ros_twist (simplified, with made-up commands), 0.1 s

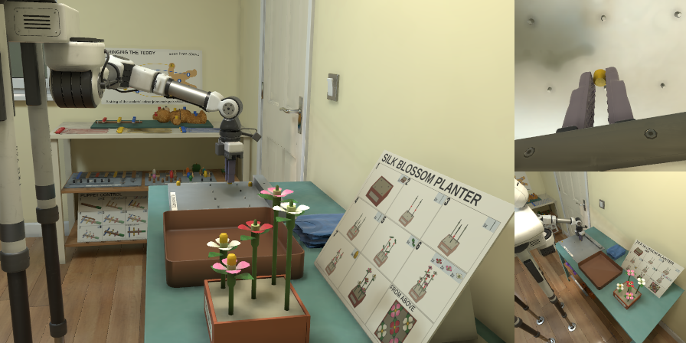R 644 273 78, 0 0 -100, 19 -98 0, 13. Base. Camera 434 -1248 466, 19 95 -23, 98 -19 2

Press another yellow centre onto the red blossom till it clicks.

twist: {linear: {x: -0.008, y: -0.108, z: 0.048}, angular: {x: 0.00, y: 0.00, z: 0.00}}
gripper: {position: 0.007}
cmd_vel: {linear: {x: 0.000, y: 0.000}, angular: {z: 0.00}}
